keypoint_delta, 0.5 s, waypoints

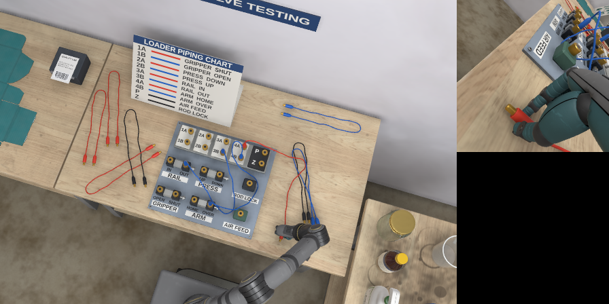R 230 1950 266, 0 100 0, -93 0 37, 5, tips 14 26 105, 14 49 106, 5 38 53. Base. Camera 1957, 2 96 29, 100 -2 0

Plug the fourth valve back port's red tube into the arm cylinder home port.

R500500500507500497494500503t500494500i500506500m500500501 B500500500
